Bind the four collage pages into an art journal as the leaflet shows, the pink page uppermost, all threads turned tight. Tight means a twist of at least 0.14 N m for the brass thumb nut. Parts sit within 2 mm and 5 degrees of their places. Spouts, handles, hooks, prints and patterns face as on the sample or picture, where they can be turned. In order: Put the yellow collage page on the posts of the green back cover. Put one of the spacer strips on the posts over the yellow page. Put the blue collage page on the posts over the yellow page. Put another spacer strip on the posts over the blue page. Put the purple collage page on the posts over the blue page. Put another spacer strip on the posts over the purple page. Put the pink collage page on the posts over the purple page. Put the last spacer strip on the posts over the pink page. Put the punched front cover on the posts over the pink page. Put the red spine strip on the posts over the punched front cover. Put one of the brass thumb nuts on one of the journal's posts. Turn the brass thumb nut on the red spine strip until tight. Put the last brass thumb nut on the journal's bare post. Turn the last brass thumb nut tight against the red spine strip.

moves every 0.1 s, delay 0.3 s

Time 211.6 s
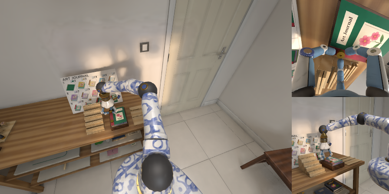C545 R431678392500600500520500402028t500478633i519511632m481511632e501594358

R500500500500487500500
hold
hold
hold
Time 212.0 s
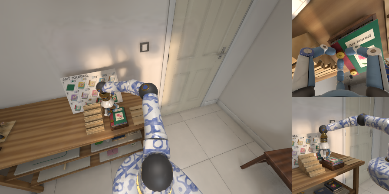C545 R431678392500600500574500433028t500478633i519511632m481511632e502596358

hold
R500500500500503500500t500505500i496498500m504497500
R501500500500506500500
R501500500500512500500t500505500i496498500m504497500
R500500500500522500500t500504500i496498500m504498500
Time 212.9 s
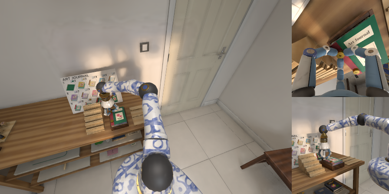C545 R431678392500600500561500421018t500484633i515508633m485509633e502595358

R500500500500561501500
R500499501500560500500
R500499500500559500500e492488495
R500499500500560501500i491497495
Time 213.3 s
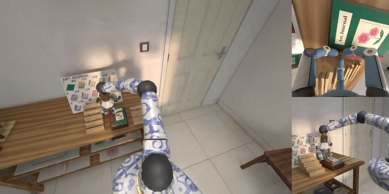C545 R431678392500600501486500401016t500485631i514507632m486508632e500591357

R500499500500561501500
R500499501500560501500
R500499501500560500500e496496498
R500499501500559500500m507495496e500500500
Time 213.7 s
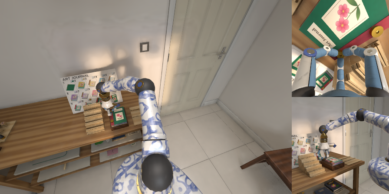C545 R432679392500600500415500447015t500485631i514507632m487508632e498587355

R500500501500560501500i491498494e500500500
R500500501501559501500m506496496e501500500
R500500500501560501500
R500500500500560501500e500500500
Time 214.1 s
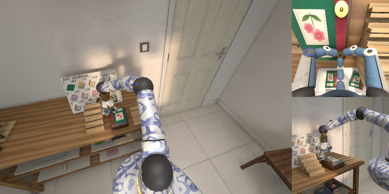C545 R432679392501600500405500532015t500484632i514507632m487508632e496585354

R500500501500560501500e501501500
R500500501500559501500e502504502
R500500501500560501500
R500500500500560501500e501500500
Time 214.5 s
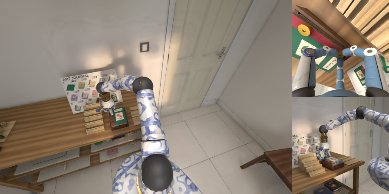C545 R432679392500600501464499593015t500484632i514507631m486507632e496584354

R500500500500560500500e501501500
R500500500500560501500e501502501
R500500501501560501500
R500500501501556500500
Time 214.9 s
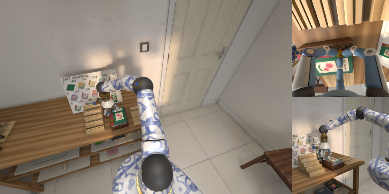C545 R432679392500600500547500588015t500484632i513507631m486507632e496584354

R500500501500535500500i493497496
hold
R500500501500502500500
hold
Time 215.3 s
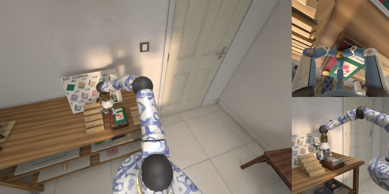C545 R431678392500600501597499523015t500484632i513507631m486507632e495583354

R500500500500499500500t500504498i495497497m506497497
R500500500500496500500t500501499i498499499m502499499
R500500501500491500500t500499500i501500500m499500500
R500500501500482500500t500498500i501501500m499501500
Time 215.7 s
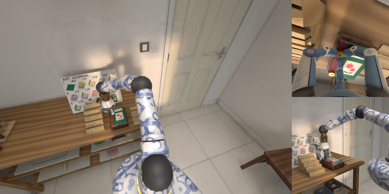C545 R432678392501600500599499510015t500484632i513507631m486507632e494582353

R500500500500473500500t500498500i502501500m499501500
R501500500500460500500t500497500i503501500m499502500
R500500500500448499500t500497500i504502500m497502500
R500501500499442499500t500497500m497502500
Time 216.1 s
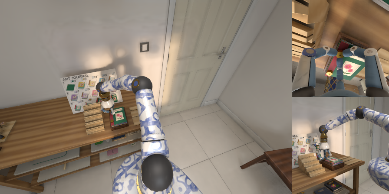C545 R431678392500600500597500524018t500483632i513508631m484507632e495583354

R500500500499442499500i503502501
R500500500499441499500m499501500
R500500500500441500500
R501501500500441500500m500501500
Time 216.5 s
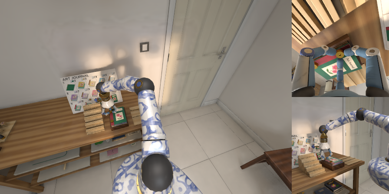C545 R432678392500600501560499580024t500479632i517510631m482510632e498587355

R500500500500441499500i501500501
R500500500500441499500t500500501
R500500500499442499500
R501500500499442499500e500503501
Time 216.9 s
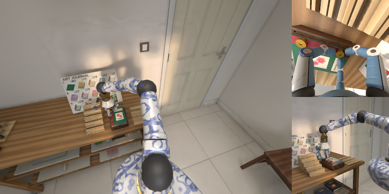C545 R432678392500600501478499598027t500478632i518511632m481510632e500591357

R499499500500441499500
R499500500500440500500e499499500
R500500500500440500500e499496499
R500500500500442499500
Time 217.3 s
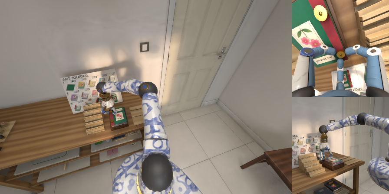C545 R432679392500600500412500547028t500478633i519511633m481511633e502594358

R500499499500442499500e499502501
R500499500500442499500e499499500
R500500500500441499500
R500500500499441499500e499501500
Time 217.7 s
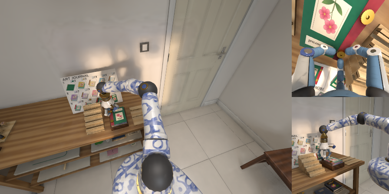C545 R431679392500600501407500463028t500478633i519511633m481511633e501594358

R500500500499442500500e501498499
R500499500500441500500
R500499500500441500500e498498500
R500500500500441499500
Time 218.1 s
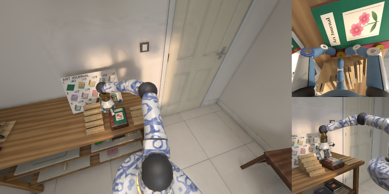C545 R431679392501600500467500406028t500478633i519511633m481511633e501595358

R500500500500445499500
R500500500500465500500
R500500500500487500500
hold
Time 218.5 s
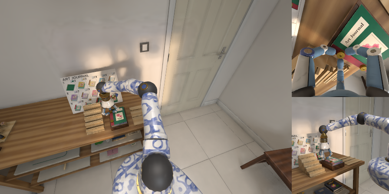C545 R431678392500600500550500413028t500478633i519511633m481511633e501594358

hold
R501500500500502500500t500503500i497499500m502499500
R501500500500505500500t500505500i495498500m504497500
R500500500500512500500t500505500
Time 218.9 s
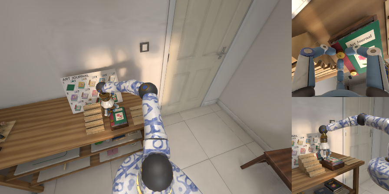C545 R431678392500600500574500433028t500478633i519511633m481511633e502596358

R500500500500522501500t500504500i495497500m504497500
R500500500500538501500t500504500i496497500m500500499
R500500500500552500500t500500499i498499499m502499499
R500500500500558500500t500502497i495498496m506496496e494488496
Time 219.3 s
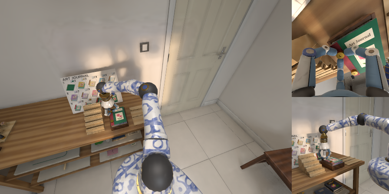C545 R431679392500600500568500427020t500483633i515509633m484509633e502595358

R500499500500560501500t500504496i492497493m509494494
R500499500501560501500i491496493m509494494
R499499500500560500500i492496494
R499499500500560500500
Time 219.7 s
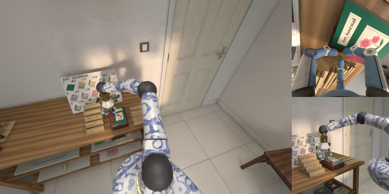C545 R432679392500600500508500400017t500484632i514507633m485509632e500592357

R499499501500560501500
R500499501501559501500m507495495e492487494
R500499501500560501500i490498495e495493497
R500499501500560501500
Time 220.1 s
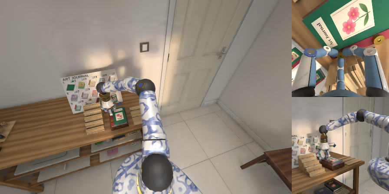C545 R432679391500600500428500430015t500485631i514506632m486509632e498588356

R500499501500560501500e500500500
R500499501500560500500i490498494e500501500
R500499501500561500500e501503501
R500499501500560501500
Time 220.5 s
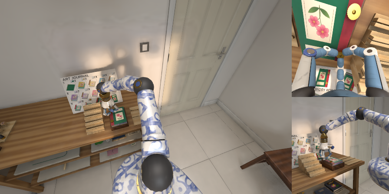C545 R431679391500600500400500510015t500485631i515506632m487509632e496584354

R501499501501560501500e501499500
R501499501501560501500e502501501
R501500501500560501500e501501501
R500500500500560501500e500500500
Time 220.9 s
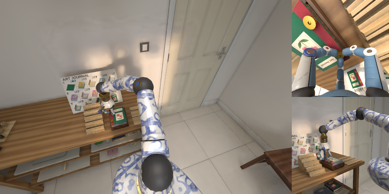C545 R431679391500600500444500583015t500485631i514506632m486508632e496584354

R500499500500559501500e500500500
R500499500500559501500e501501501
R501499500500560500500e500500500
R501500500501560500500e499498499
